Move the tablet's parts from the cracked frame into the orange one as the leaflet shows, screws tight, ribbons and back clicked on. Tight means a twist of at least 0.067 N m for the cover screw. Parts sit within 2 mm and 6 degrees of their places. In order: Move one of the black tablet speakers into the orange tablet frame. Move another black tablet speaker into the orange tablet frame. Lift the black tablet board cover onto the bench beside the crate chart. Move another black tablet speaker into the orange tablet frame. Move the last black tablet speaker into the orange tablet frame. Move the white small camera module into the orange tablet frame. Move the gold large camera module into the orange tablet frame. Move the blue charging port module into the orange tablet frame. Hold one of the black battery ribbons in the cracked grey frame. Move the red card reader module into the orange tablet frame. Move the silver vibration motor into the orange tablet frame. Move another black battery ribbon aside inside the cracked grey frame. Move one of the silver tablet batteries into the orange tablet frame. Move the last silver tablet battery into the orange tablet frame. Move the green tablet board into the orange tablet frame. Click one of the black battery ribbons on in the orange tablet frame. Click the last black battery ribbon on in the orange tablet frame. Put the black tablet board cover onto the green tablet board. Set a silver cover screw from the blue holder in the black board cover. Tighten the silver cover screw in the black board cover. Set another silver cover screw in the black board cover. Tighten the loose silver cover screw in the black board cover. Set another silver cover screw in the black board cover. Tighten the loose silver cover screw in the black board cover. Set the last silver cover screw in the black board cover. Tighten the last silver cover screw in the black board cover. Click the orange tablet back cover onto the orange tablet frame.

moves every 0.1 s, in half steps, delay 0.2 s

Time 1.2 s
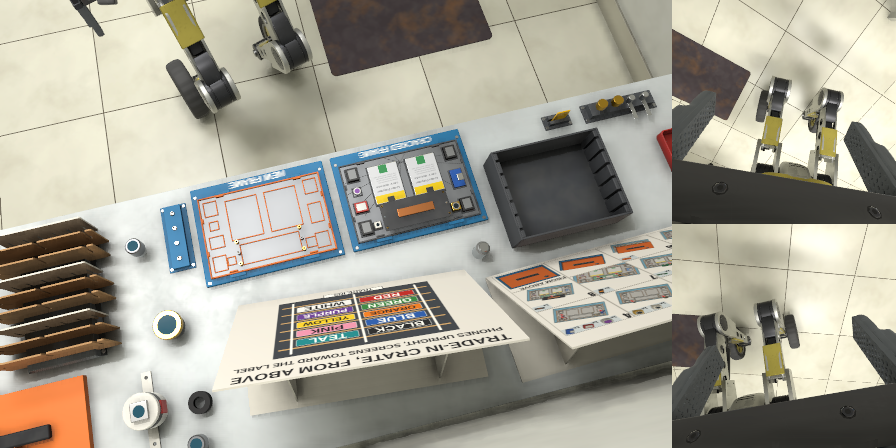C573 R404693404500600500415500447110e339671399 L489677445500600500415500447110e521655500

hold
B504500503
B514500510
B528500519
B541501528
L503502499 B552502536
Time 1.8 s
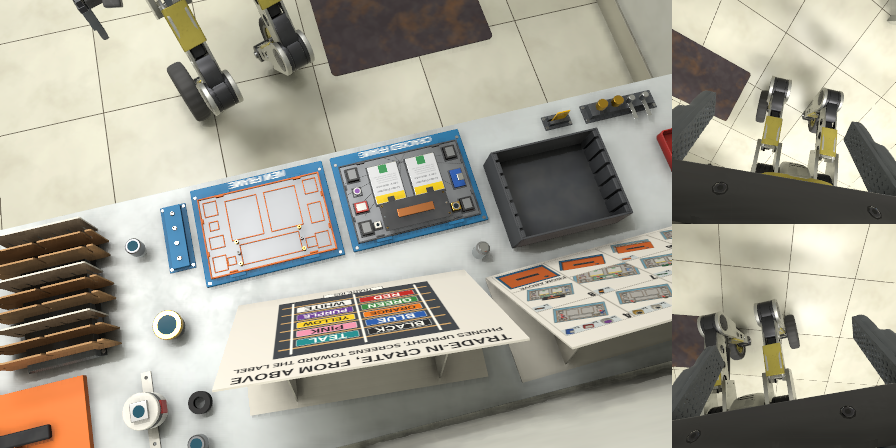C573 R409693399500600500417500445110e345671392 L493676443500600500417500445110e524655499

R503500499 B558502541
B562502543
B561503543
B558503540
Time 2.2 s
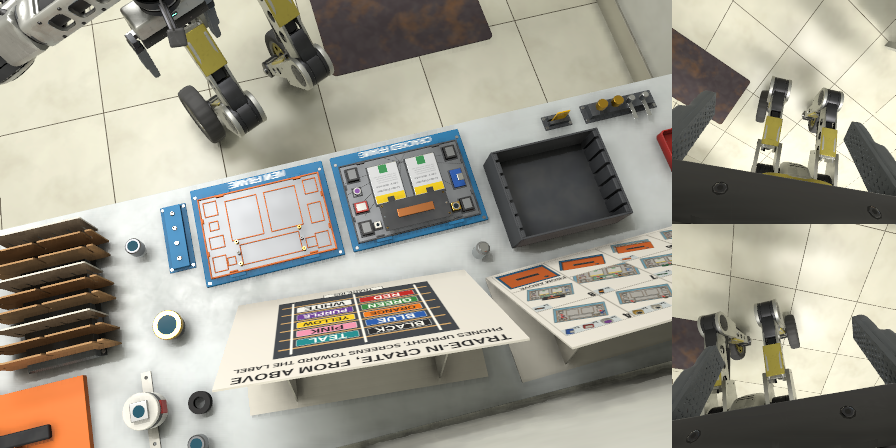C573 R436693380500600500424500435110e373671366 L514677433500600500424500435110e538655493

B551502535
B541501529
B528500520
B514500510
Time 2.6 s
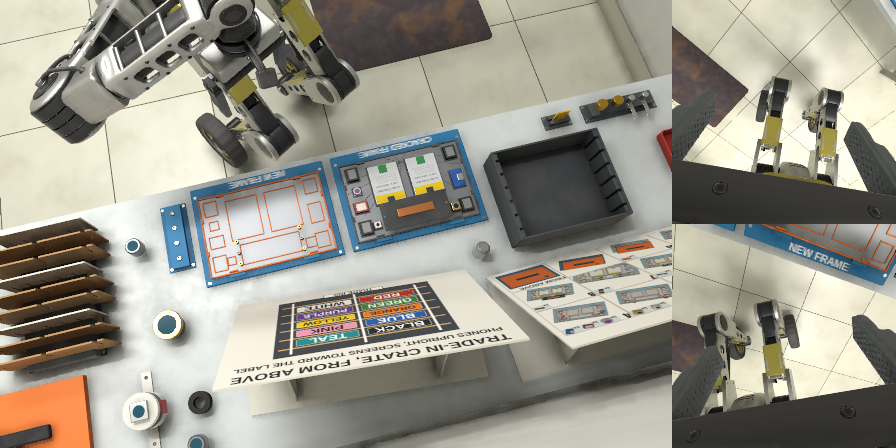C573 R462693366500600500431500428110e401671345 L534677427500600500431500428110e552655489

L497498501 B506500499
B508500486
B516500472
R499502497 L501502494 B526499459
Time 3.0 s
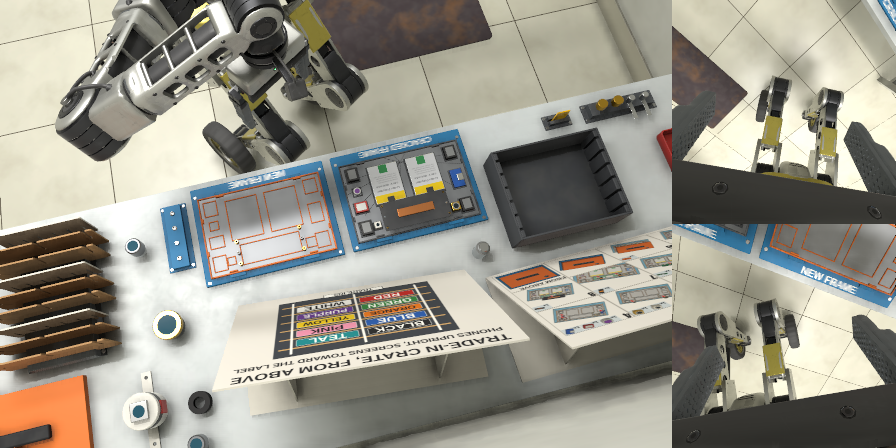C573 R466693363500600500431500427110e405671341 L538676424500600500431500427110e555655485

B535498447
B541498438
B545497431
R498500499 B547497427
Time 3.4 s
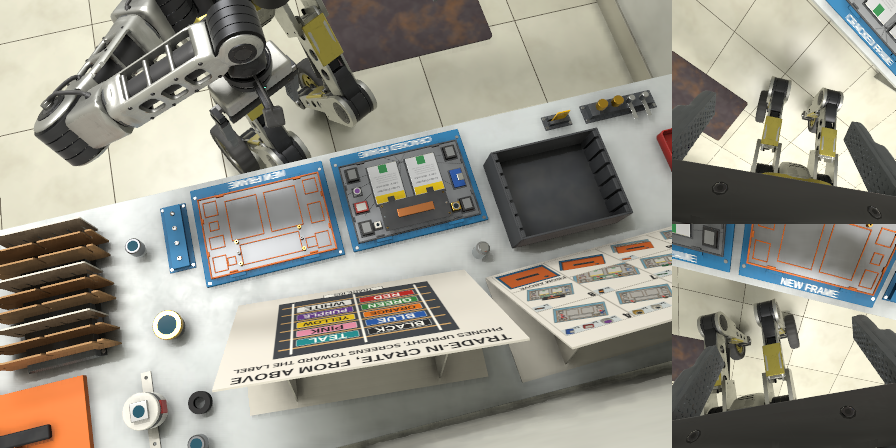C573 R460693350500600500421500439110e396671339 L540677400500600500421500439110e567655458

B548497425
B546497426
B543497431
B539497438
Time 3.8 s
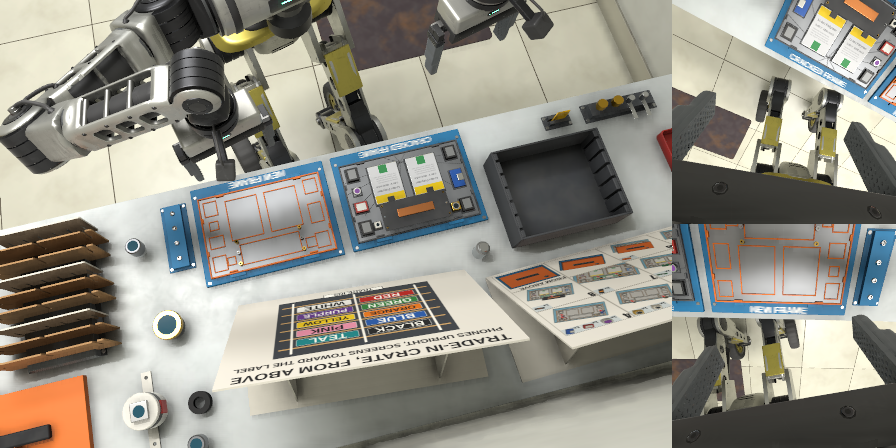C573 R448693334500600500409500458110e383671337 L538677364500600500410500457110e576655416

B534498447
R502500501 B527499458
B518500471
B509500485
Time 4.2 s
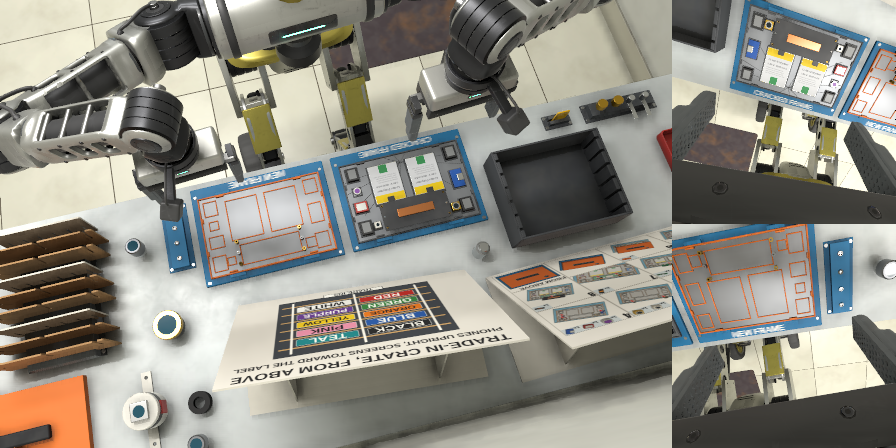C573 R437693324500600500404500473110e374671337 L530677339500600500404500473110e577655383

R502500501 L503498503
hold
hold
hold
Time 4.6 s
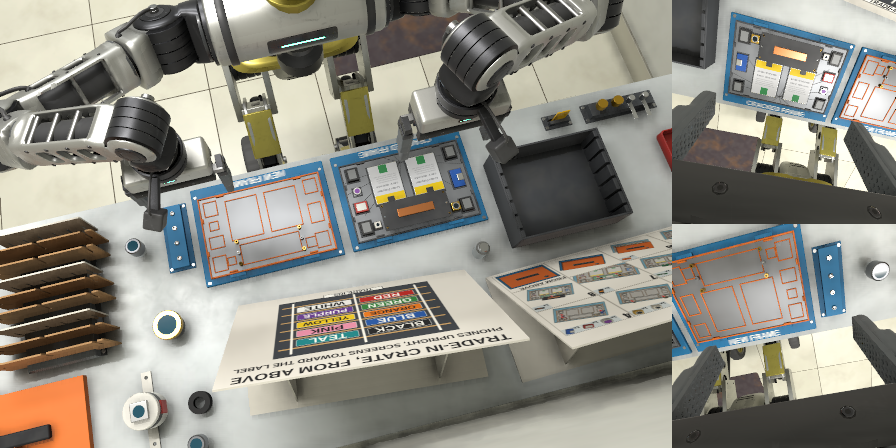C573 R435693323500600500403500475110e373671337 L529677336500600500403500475110e577655379

L503500499
L514504498496500498500e509496515
L530508496492500499500e519494532
L552514497484500497500e532496551
L572518495478500495500e543502567
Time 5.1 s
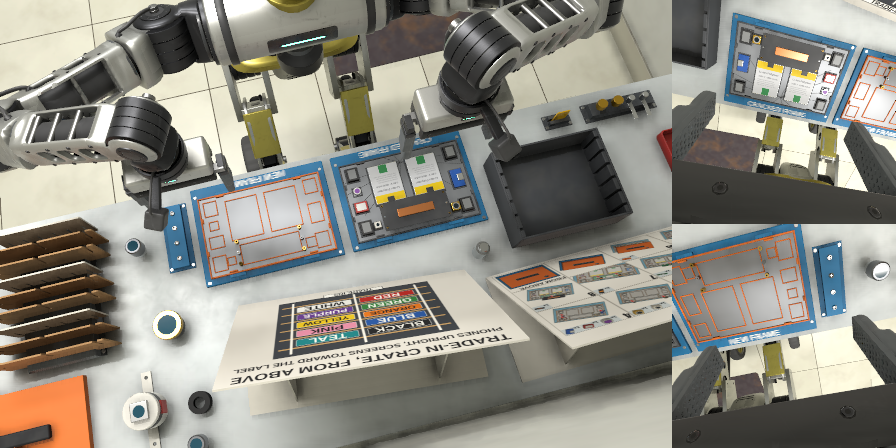C573 R435693323500600500403500475110e373671337 L531677335501600498403500475110e579654382

L589520491476500494500e545512570
L594522489475500493500
L596522490473500492500
L596520490473500492500
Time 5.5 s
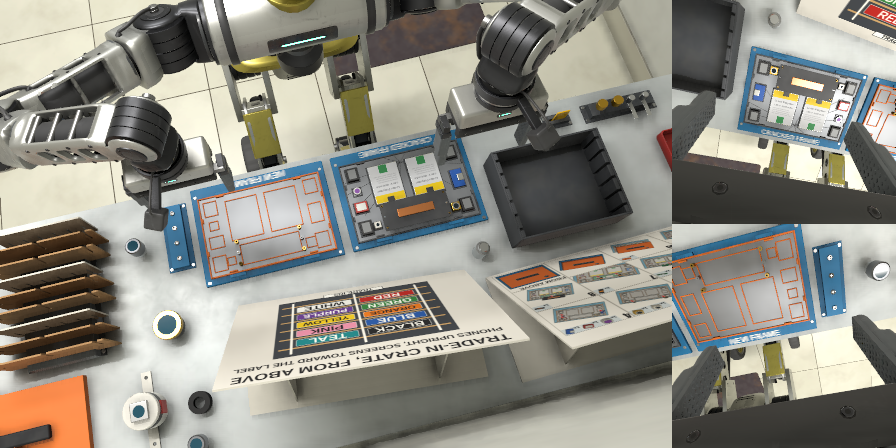C573 R435693323500600500403500475110e373671337 L550682334505598480403500475110e588657396

L599520489473500492500
L597522488473500492500
L594524489475500493500
L594524489475500493500
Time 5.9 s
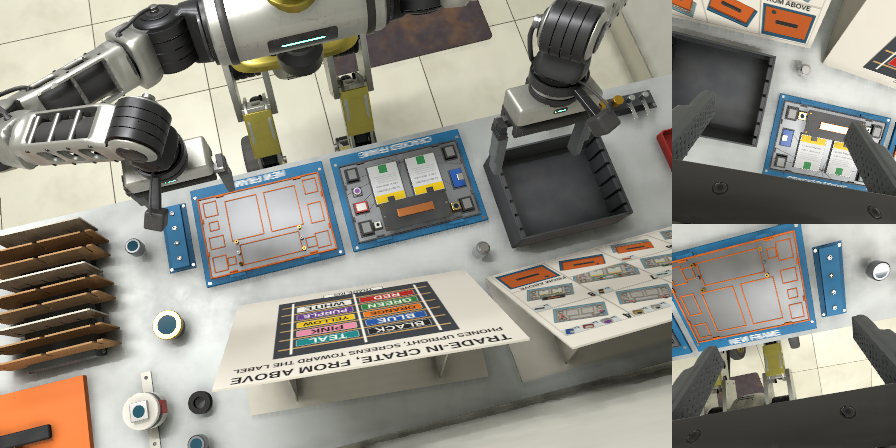C573 R435693323500600500403500475110e373671337 L568686332509592463403500476110e597669409

L595522492473500492500
L593522493473500492500
L579518494476500494500
L564514493482498496500
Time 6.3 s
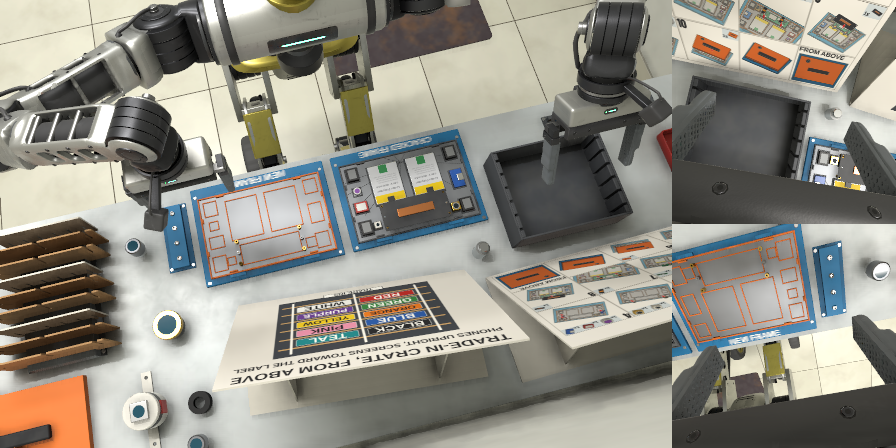C573 R435693323500600500403500475110e373671337 L589691330513583446403500476110e600681421

L544510495486498496500
L528506497491500496500
L513502499
hold
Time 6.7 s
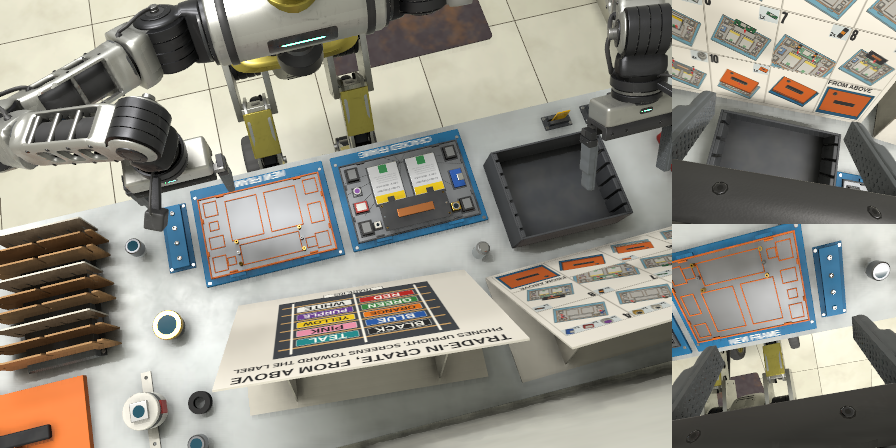C573 R435693323500600500403500475110e373671337 L601694328516575436403500476110e601686427

hold
hold
R501504503 L485506504504500502500
R504512506e496496505 L469512510507500503500
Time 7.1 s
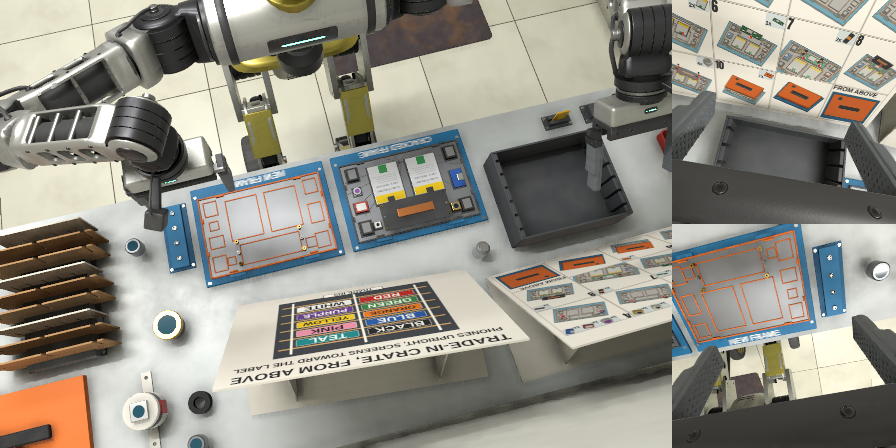C573 R435693323500600500403500475110e373671337 L602694328517574435403500476110e601687428

R508520508e494492508 L449520517514500504500
R512526512e493488510 L432526525518500504500
R513530515 L419532530522500505500
R515532515e498496504 L414534532524500506500
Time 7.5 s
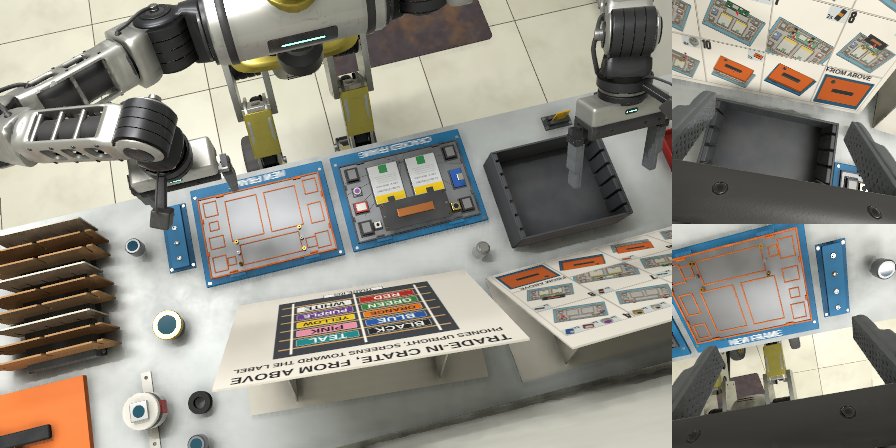C573 R437697324500600500403500475110e372670339 L592698332515580442403500476110e601686426

R515536515 L411536533524500506500
R515536515 L408536534524500506500e498476471
R512534516 L408534534525500507500
R512534516 L411532533525500507500
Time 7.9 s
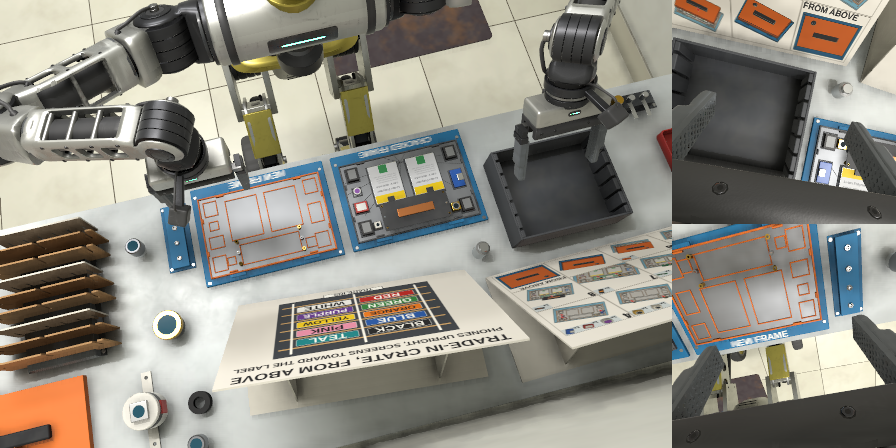C573 R440705328500600500403500475110e372670338 L573705339512589456403500475110e600682421

R512534516 L414532532525500509500
R512534516 L414530532523500508500
R512534516 L414532532524502506500e487466446
R515536515 L412534531524502506500
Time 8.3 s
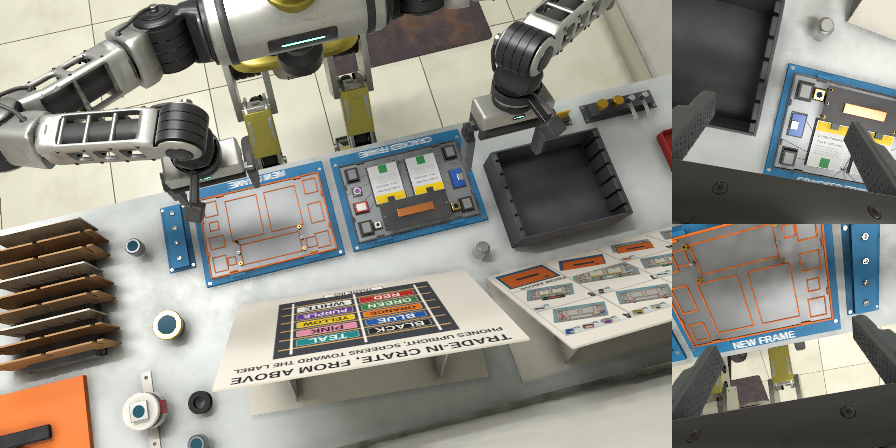C573 R443713332500600500403500475110e372672337 L552713347507597475403500475110e599676411

R515534515 L412534531524500506500
R515532515 L415532530523500508500
R511528514 L425526526521500507500
R510524511 L438522521517500505500e474482451
